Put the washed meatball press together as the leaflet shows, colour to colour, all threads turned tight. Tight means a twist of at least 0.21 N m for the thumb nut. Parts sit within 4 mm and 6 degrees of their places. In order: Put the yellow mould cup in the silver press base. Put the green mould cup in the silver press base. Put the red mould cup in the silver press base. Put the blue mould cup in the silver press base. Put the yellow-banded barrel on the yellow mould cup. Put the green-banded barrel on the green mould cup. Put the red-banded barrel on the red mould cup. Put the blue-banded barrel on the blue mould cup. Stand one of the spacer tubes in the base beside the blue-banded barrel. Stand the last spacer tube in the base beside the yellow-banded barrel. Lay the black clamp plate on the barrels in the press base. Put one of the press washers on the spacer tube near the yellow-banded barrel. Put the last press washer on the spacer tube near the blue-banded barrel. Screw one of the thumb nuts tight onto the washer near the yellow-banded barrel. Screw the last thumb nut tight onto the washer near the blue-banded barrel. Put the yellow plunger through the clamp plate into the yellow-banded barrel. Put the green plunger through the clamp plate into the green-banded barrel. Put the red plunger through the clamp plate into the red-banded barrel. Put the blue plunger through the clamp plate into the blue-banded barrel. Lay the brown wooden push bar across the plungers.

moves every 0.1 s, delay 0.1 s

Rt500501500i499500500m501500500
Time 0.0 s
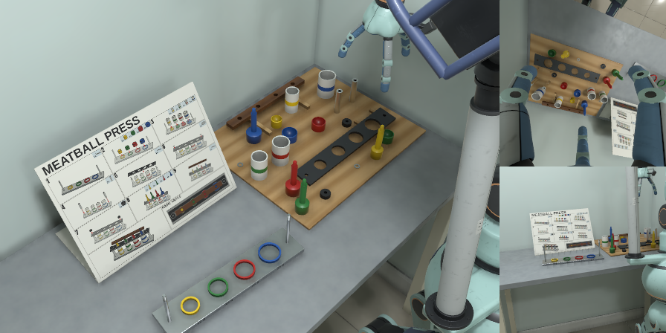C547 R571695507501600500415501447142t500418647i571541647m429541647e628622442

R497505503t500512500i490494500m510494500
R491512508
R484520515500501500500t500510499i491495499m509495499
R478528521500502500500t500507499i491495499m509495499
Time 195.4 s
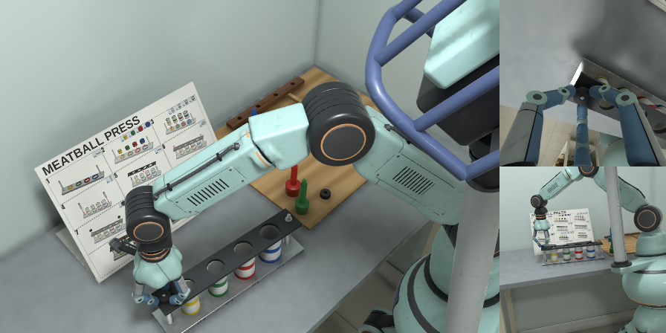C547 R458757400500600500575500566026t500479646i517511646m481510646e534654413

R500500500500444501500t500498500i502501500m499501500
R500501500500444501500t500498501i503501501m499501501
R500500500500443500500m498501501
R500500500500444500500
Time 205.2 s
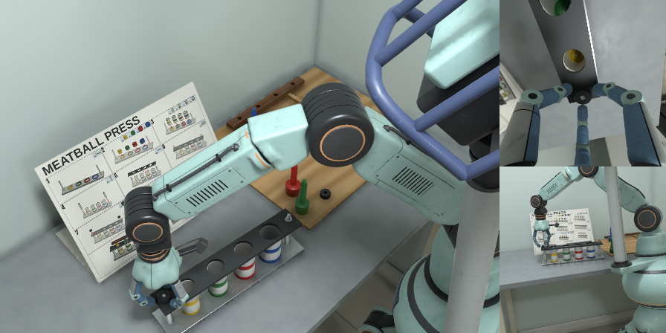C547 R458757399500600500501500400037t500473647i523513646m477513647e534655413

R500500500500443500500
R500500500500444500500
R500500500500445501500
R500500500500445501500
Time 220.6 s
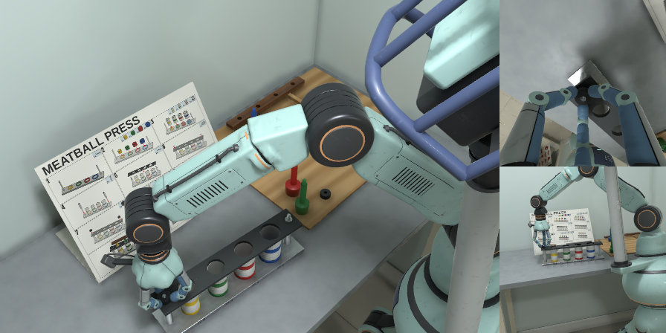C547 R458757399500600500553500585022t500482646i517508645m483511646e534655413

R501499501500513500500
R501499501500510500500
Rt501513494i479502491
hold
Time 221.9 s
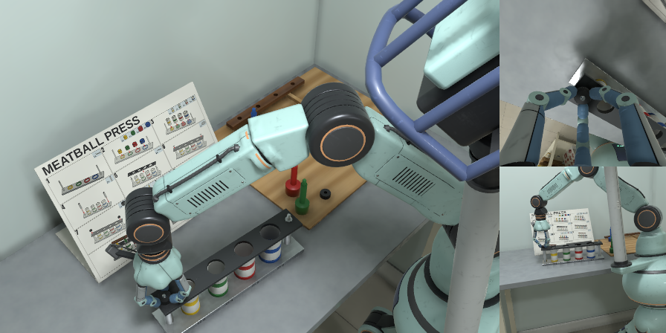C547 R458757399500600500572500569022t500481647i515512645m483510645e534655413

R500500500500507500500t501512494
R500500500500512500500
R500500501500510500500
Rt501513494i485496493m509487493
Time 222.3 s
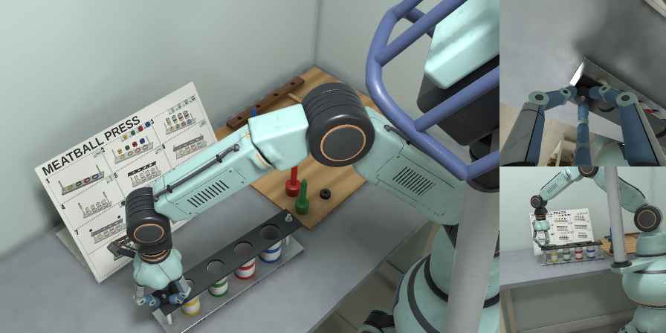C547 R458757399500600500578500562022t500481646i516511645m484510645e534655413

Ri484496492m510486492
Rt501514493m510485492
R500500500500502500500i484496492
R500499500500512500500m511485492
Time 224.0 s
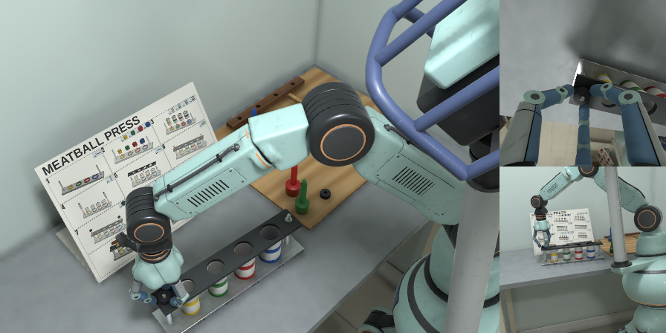C547 R458757400500600500591500542038t500472647i523512646m477515646e534655413

R500500500500494500500
R501500500500479500500
R501500499500464500500
R500500500500457500500
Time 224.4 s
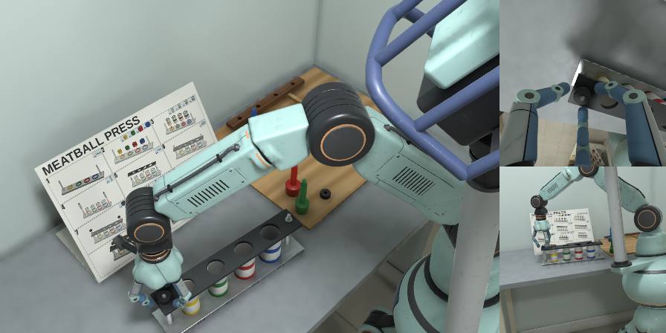C547 R458757400500600500584500555044t500469647i526514646m474515646e534655413

R500500500500455500500
R500500500500455500500
R500500500500458500500
R500500500500474500500
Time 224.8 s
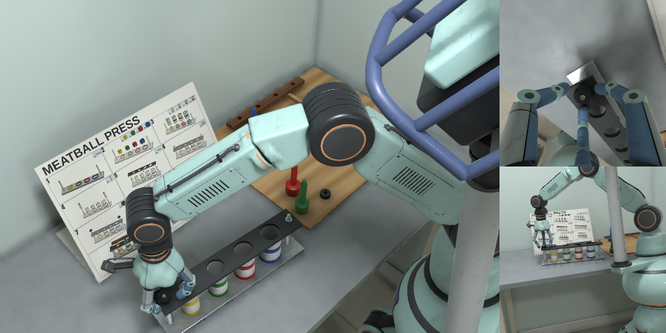C547 R458757400500600500532500595044t500469647i526515646m474515646e534655413

hold
hold
hold
hold
hold
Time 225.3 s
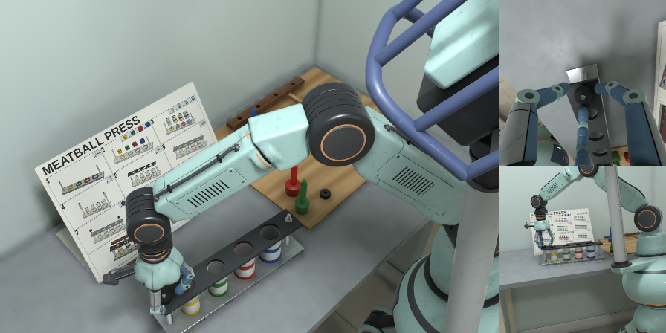C547 R458757400500600500510500600044t500469647i526515646m474515646e534655413

R500501500
hold
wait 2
Rt500512500i490495500m510494500
hold
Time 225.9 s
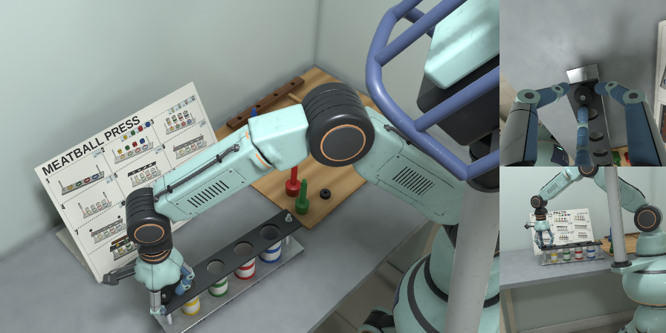C547 R458758400500600500510500600044t500470647i526514646m474515647e534655413

Rt500502499i497499499m503498499
R500500500500501500500t500510496i488493494m513492494
Rt500516492i481489489m519489489
R500500500500502500500t500517493i480488489m520488489
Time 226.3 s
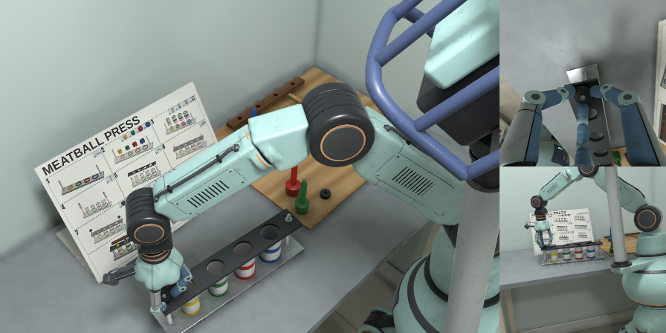C547 R458758400500600500511500599023t500480645i517510645m484510645e534655413

R500500500500507500500
R500500500500512500500
R500499500500515500500
R499499500500516500500i480490490m517489490
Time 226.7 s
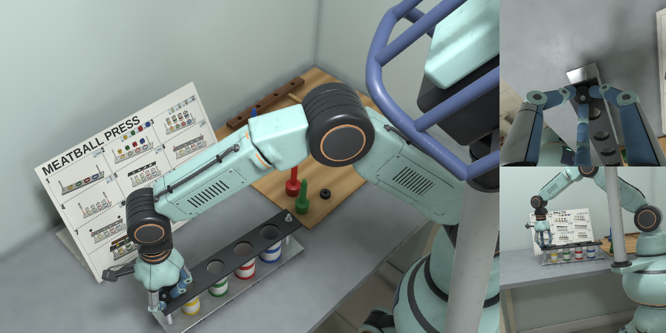C547 R458758399500600500523500597022t500480645i517509645m485510645e534655413

R499500500500511500500
Rt500517492i476490487m518485488
Rt500519490i474490484m520483485
Rt500520490i473490484m521482485
R500500500500504500500t500519490m520483485
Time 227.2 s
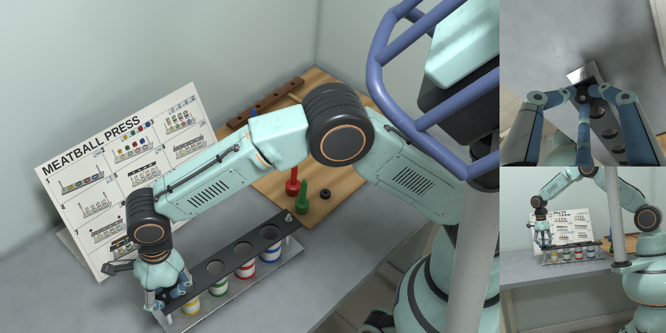C547 R458758399500600500535500594021t500481645i518508645m486511645e534655413

R500500500500524500500i474491485m519483486
R500500500500541500500
R500499500500531500500t500518491i473494486m517481487
R500499501500512500500i472497486m514478487
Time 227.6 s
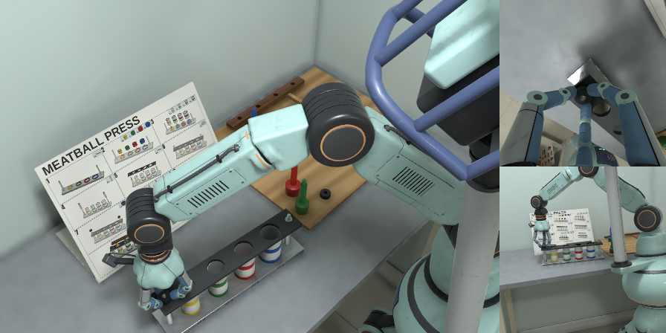C547 R458758399500600500562500578021t500481645i519504645m489514644e534655413

Ri473500487m513476487
Rt500517491i474502488m512475487
R501500499500502500500t501516492i475503489m511475488
R501500499500511500500i474504489m510474488
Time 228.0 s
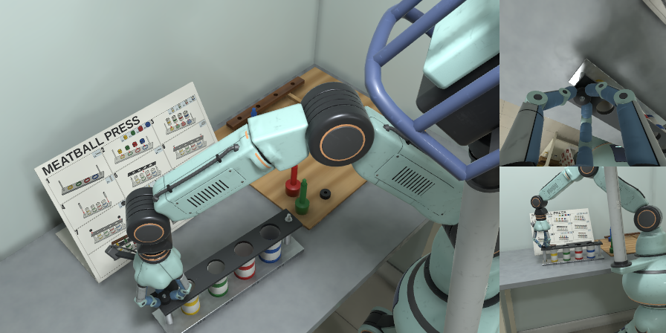C547 R458758400500600500570500571021t500481645i517503644m488514645e534655413

R501499499500520500500t501516492i474505489
R501499499500516500500t501516492i474506489m509473488
Rt501516492i475507489
hold
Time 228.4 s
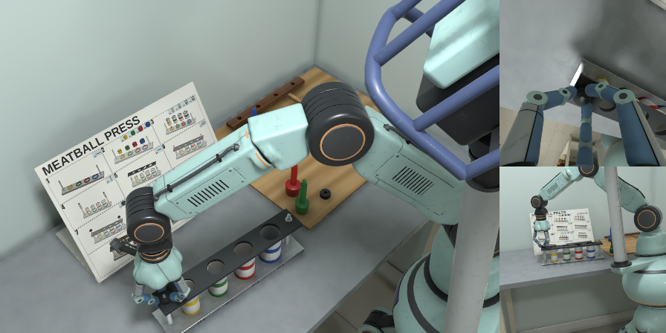C547 R458758400500600500583500556021t500481645i517503644m488515645e534655413

hold
R501500499500508499500
R501500499500513499500t501515493i476507490
R501499498500510500500
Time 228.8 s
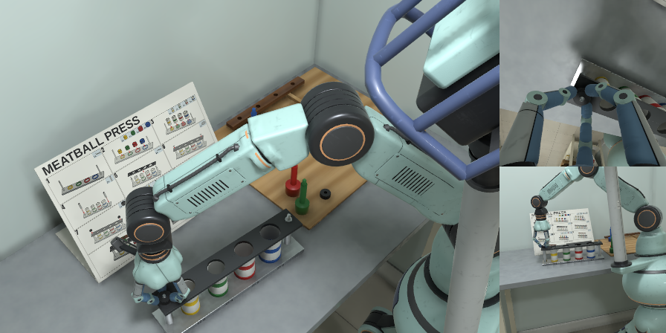C547 R458758400500600500585500552021t500481645i517503644m488515645e534655413

Rt501515493i476507490
Rt501516492m509472487
R501500498
R500500498t501513494i488496494m509481491
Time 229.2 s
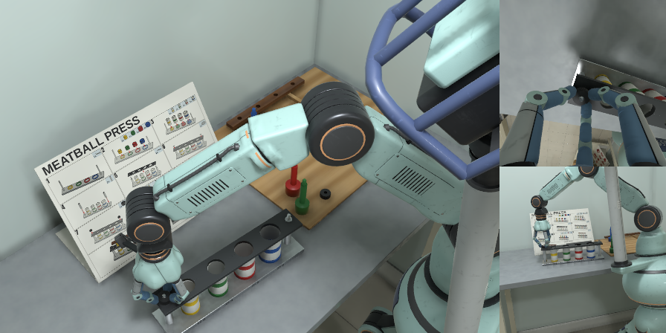C547 R458758400500600500589500545021t500480646i510513644m488514645e534655413

Rt500505498i503497501m502495498
Rt500499500i513496505m499502501
Rt500498500i514497505m497503501
Rt500496500i515498504m495503501
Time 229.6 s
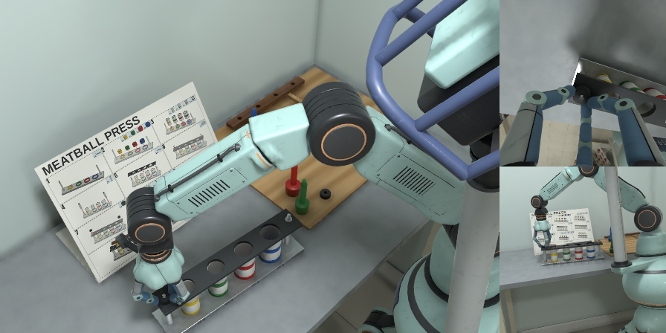C547 R458758400500600500590500544022t500478646i502517641m488514645e534655413

Rt500492500i519501504m488503501
Ri517503503m489500501
Rt500496500i511500502
Ri504499501m496499501
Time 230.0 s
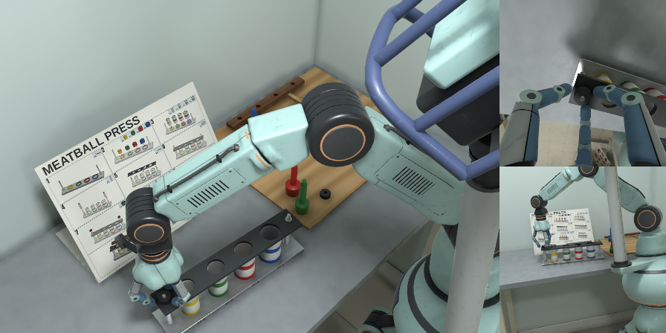C547 R458758399500600500590500544042t500470646i524517646m477516646e534655413

Ri500498500
R500498500
R500490500m499499500
R503481502500499500500
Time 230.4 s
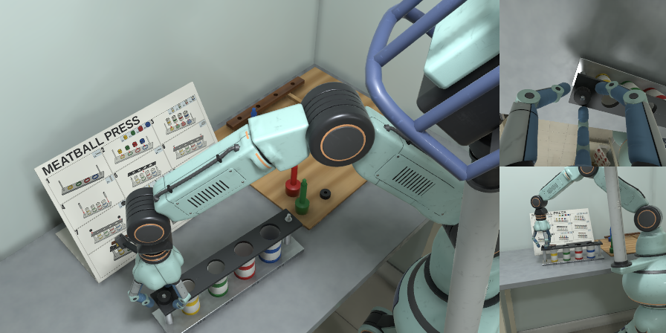C547 R458757399500600500590500544044t500470646i526515647m475516647e535654413

R516480508500493500500
R530485515500486500500
R541491521500480500500
R547496524500476500500
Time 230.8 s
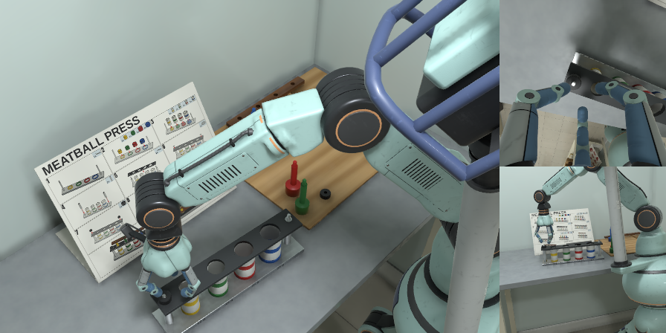C547 R465750403500600500584500554044t500470646i526515647m474515647e541647415

R547499524500474499500
R548500525501471499500
R549501525501468499500
R549500525500467500500
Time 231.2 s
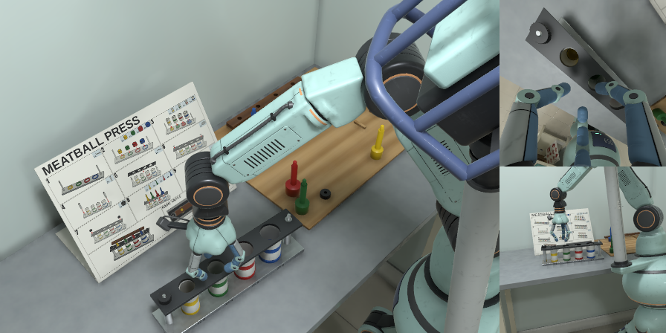C547 R485749413499600500557500582044t500470646i526515647m474515647e556636421

R547500526500466500500
R547501527501465499500
R546502528501464499500
R544502530500463499500
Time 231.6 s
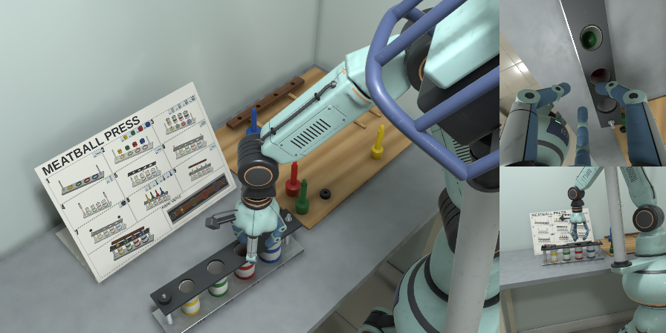C547 R509749426499600500503500600044t500470646i526515647m474515647e575627425

R544503533500462499500
R541504535501464499500
R539505539501463500500
R535506541501464499500
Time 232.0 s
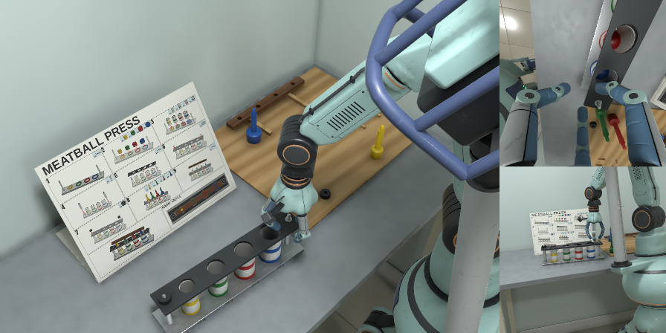C547 R528751441499600499449500586044t500470646i526515647m474515647e586624426

R530508544501465499500
R526509547501466499500
R521511549501468500500
R517512551502470500500
